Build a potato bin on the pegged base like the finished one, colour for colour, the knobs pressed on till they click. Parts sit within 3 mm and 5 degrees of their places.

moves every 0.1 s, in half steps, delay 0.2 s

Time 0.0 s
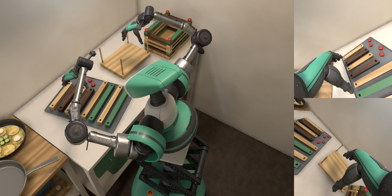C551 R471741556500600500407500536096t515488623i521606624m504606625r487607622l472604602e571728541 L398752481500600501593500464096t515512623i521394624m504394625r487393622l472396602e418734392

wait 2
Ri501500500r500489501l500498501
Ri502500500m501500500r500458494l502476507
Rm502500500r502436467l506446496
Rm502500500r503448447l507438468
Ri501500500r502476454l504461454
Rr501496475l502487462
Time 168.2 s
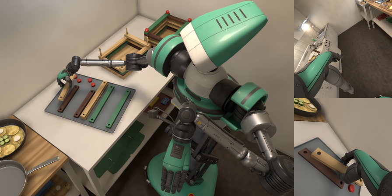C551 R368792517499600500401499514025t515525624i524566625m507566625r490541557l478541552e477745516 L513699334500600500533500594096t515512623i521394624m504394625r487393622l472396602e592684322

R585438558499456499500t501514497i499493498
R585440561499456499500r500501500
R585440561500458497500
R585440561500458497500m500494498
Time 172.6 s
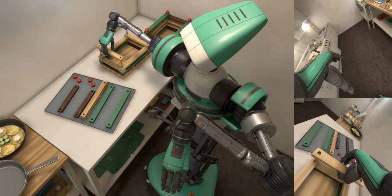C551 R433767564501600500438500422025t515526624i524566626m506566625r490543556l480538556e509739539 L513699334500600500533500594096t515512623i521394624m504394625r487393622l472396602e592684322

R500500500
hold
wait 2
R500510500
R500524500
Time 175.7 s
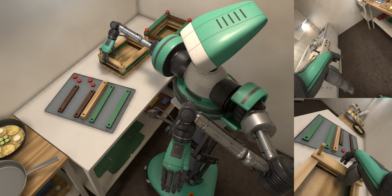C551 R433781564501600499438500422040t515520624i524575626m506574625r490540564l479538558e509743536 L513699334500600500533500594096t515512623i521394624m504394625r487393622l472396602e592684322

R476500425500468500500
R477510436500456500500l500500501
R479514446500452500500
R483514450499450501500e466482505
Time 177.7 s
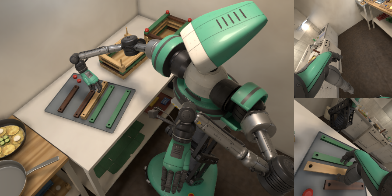C551 R413792505500600501582501443040t515520624i524575626m506574625r490540566l478539560e469727523 L513699334500600500533500594096t515512623i521394624m504394625r487393622l472396602e592684322

R492506476500476500500
R496504486500486500500
hold
hold
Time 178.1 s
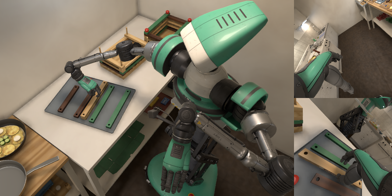C551 R411794498499600500593501464040t515520624i524575626m506574625r490540566l478539560e465728517 L513699333500600500533500594096t515512623i521394624m504394625r487393622l472396602e592684322

hold
hold
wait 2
Re503514494
Re504524490
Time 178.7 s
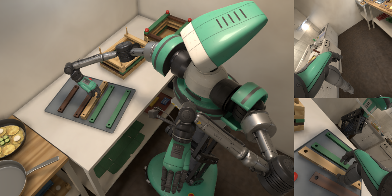C551 R411794498499600500593501465040t515520624i524575626m506574625r490540566l478539560e465728517 L513699334500600500533500594096t515512623i521394624m504394625r487393622l472396602e592684322

Re505526488
hold
hold
R500506500
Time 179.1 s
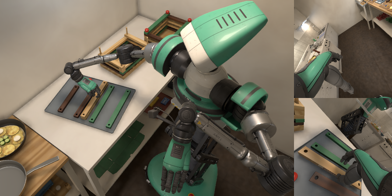C551 R411794498499600500593501464040t515520624i524575626m506574625r490540566l478539560e466732515 L513699334500600500533500594096t515512623i521394624m504394625r487393622l472396602e592684322

R497512503
R497522503e490494493
R497528503e488494492
R497534503500502500500e491498486
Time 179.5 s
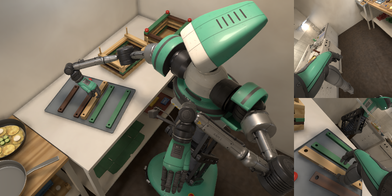C551 R410796498499600500593501464040t515520624i524575626m506574625r490540566l478539560e465732514 L514699334500600500533500594096t515512623i521394624m504394625r487393622l472396602e592684322

R500538500e493506483
R500524500e495504490
hold
hold
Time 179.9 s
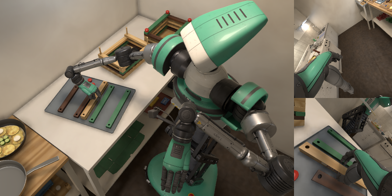C551 R410804499500600500593500464040t515520624i524575626m506574625r490540566l478539560e463733511 L513699334500600500533500594096t515512623i521394624m504394625r487393622l472396602e592684322

hold
R500502500t500502500i500497500m500497500
R500506500t500504500i500494500m500495500
Rt500504500
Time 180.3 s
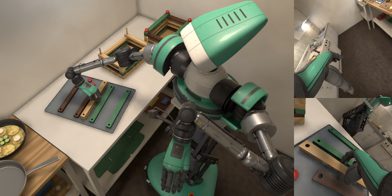C551 R410804499499600501593501464039t515520624i524574626m506574625r490540566l478539560e463733511 L514699334500600500533500594096t515512623i521394624m504394625r487393622l472396602e592684322

Rt500504500i500494500m500495500
Rt500503500m500496500
Rt500503500
R500500500t500504499i500497499m500498499
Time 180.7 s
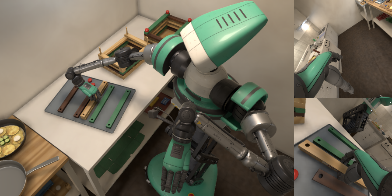C551 R410805499499600501593501464028t515524624i524567626m506568625r490540566l478539560e463733511 L513699334500600500533500594096t515512623i521394624m504394625r487393622l472396602e592684322

Rt501517495i499491497m500493497r500500498l501501498
Rt503528491i498486496m500487495r500500497
Rt503529490i498485495m500487495l501500497
Ri498485495m499486494r500500497l501500497
Rt503526491m499487495r500500497
R500496500t502523493i498487497m499489496l500500498
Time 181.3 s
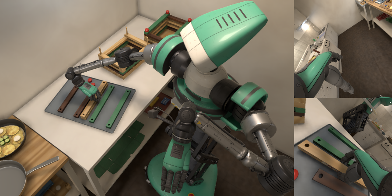C551 R410805499500600501593501464024t515527624i524566625m507566625r490540563l479539557e463733511 L513699334500600500533500594096t515512623i521394624m504394625r487393622l472396602e592684322

R500482500t502521494i499488497m500490497r500500497l500500498
R501464501500504500500t502519495i499490497m500491497l500500498
R504452504500516500500t502515496i499491498m500493498r500501497l500501498
R508452510500530500500t501512497i499493498m500494498l500501498e515468549
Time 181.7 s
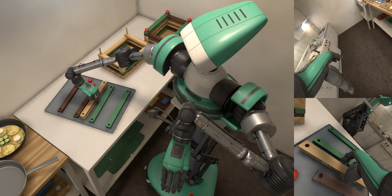C551 R410803499499600500593501463025t515526624i524566626m506566625r490540560l479539554e464732513 L513699334500600500533500594096t515512623i521394624m504394625r487393622l472396602e592684322

R509458511499542499500t501510498i499495499m500496499r500501498e520462553
R509466511499548499500t501509498l500501498
R509468511500548500500r499501499
R510470509500548500500t501509498r499501499l500501499
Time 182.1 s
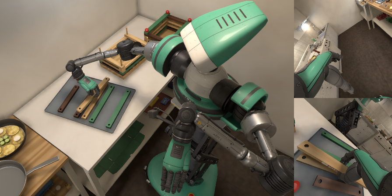C551 R412793500500600501581500442026t515525624i524566626m506566625r490541557l479540552e468725524 L513699334500600500533500594096t515512623i521394624m504394625r487393622l472396602e592684322

R510470507497548500500
R510470509497548500500t501510498r500501499
R511470512500548500500
R511470512500548500500r500501499
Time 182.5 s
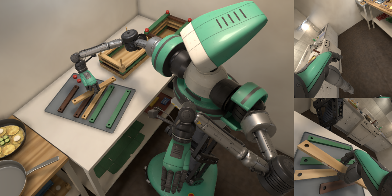C551 R413787502500600500559500419026t515525624i524566626m506566625r490542556l478541551e474719531 L513699334500600500533500594096t515512623i521394624m504394625r487393622l472396602e592684322

R509470511500550500500e558540520
R509470511500550500500
R509470511500548500500
R509470511500548500500
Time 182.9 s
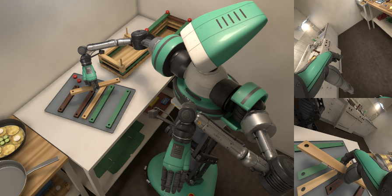C551 R415780505500600500522500402026t515525624i524566626m506566625r490543556l478542551e489728538 L513699334500600500533500594096t515512623i521394624m504394625r487393622l472396602e592684322

R509470511501548499500
R510470509501548499500
R510470509500548500500
R511470512500548500500
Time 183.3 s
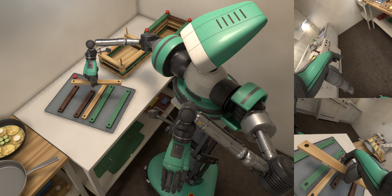C551 R417774507500600500490500400026t515525624i524566626m506566625r490543556l478542551e498731540 L513699334500600500533500594096t515512623i521394624m504394625r487393622l472396602e592684322

R512462514500542500500e543504506
R515456513500534500500e537498507
R515458513500522500500e524496506
R512464511
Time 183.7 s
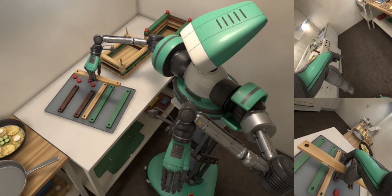C551 R420766510499600500454500411026t515525624i524566626m506566625r490543556l478542551e510734542 L513699334500600500533500594096t515512623i521394624m504394625r487393622l472396602e592684322

R506480508
R500492503
R500500500499500499500
hold
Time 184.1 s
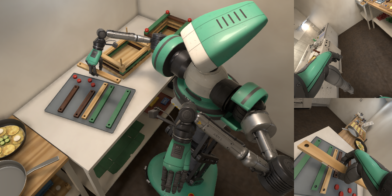C551 R422760512499600501448500414026t515525624i524566626m506566625r490543556l478542551e511733542 L514699334500600500533500594096t515512623i521394624m504394625r487393622l472396602e592684322

hold
R500498500e494522486
Re487544472
Re483554463
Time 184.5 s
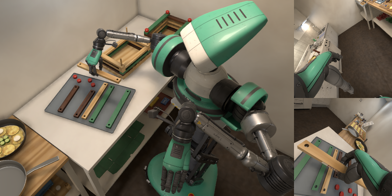C551 R422760512500600500448500415026t515525624i524566626m506566625r490543556l478542551e511735541 L513699334500600500533500594096t515512623i521394624m504394625r487393622l472396602e592684322

Re480552460
Re477548457
Re475546456
R501498499e472542453
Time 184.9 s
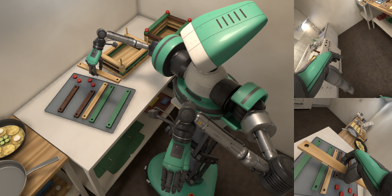C551 R422760512500600500448500415026t515525624i524566626m506566625r490543556l478542551e508744535 L513699334500600500533500594096t515512623i521394624m504394625r487393622l472396602e592684322

Rt502510498m499495498e470538449
Re469534448
R499498499e475524462
Re488510484
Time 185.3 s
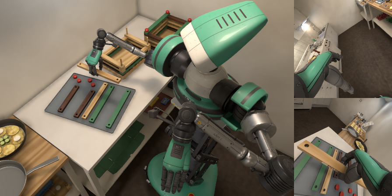C551 R422760512500600500448500415026t515525624i524566626m506566625r490543556l478542551e502753525 L513699334500600500533500594096t515512623i521394624m504394625r487393622l472396602e592684322

Rt501512497
hold
Ri499494498
Rt501512497i499493498
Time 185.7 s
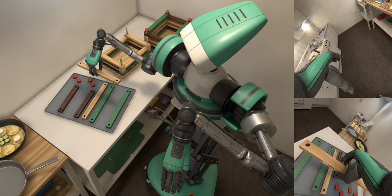C551 R422760512500600500448500415026t516525624i524566626m506566625r490543556l478542551e499756520 L513699334500600500533500594096t515512623i521394624m504394625r487393622l472396602e592684322

R502500507500504500500t501513497m500495498
R505500521500510500500t501514496i499492498m500494498e521494519
R509500541500522500500t501515496e537486533
R513500560500534500500e550482537
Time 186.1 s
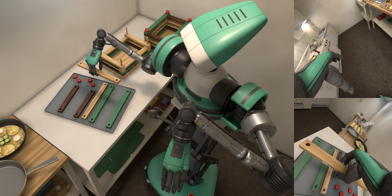C551 R422760513500600500446500416025t516526624i523566626m506566625r490543556l478542551e501755521 L513699334500600500533500594096t515512623i521394624m504394625r487393622l472396602e592684322

R518500573500542500500e557482535
R521500581500546500500e551492521
R524500581500548500500e540504504
R525500579500548500500
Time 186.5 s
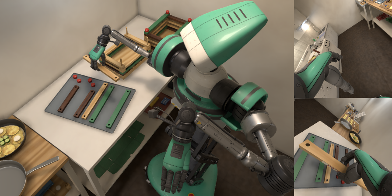C551 R425760527500600500426500432025t516526624i523566626m506566625r490543556l478542551e511752528 L513699334500600500533500594096t515512623i521394624m504394625r487393622l472396602e592684322

R528500576503548500500
R535502575503550500500
R541500572501550499500
R545500567500548500500
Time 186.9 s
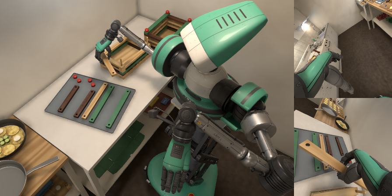C551 R431760544499600500407500463025t516526624i523566626m506566625r490543556l478542551e519754527 L513699334500600500533500594096t515512623i521394624m504394625r487393622l472396602e592684322

R547500564500548500500
R551502562501548499500
R555500558501548499500
R561500555501548499500
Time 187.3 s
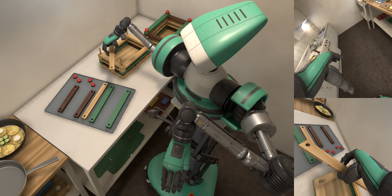C551 R440760559499600500400499499025t516526624i523566626m506566625r490543556l478542551e526756524 L514699334500600500533500594096t515512623i521394624m504394625r487393622l472396602e592684322

R565500553501548499500
R568500550500548500500t500515496e523514475
R566500546500546500500e514516472
R562502542501542499500e513512477
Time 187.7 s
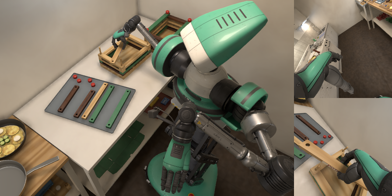C551 R454760571500600501406499535025t516526624i523566626m506566625r490543556l478542551e532758520 L513699334500600500533500594096t515512623i521394624m504394625r487393622l472396602e592684322

R550504531501532499500
R535508521501522499500
R519506512500514500500
R506502505
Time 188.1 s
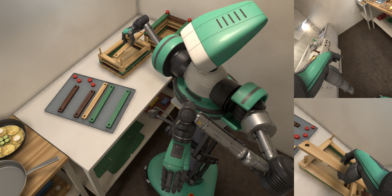C551 R466761579499600501420499560025t515526624i523566626m506566625r490543556l478542551e535760516 L513699334500600500533500594096t515512623i521394624m504394625r487393622l472396602e592684322

R501500501
hold
Rt501514497l501499502
Rl501499504
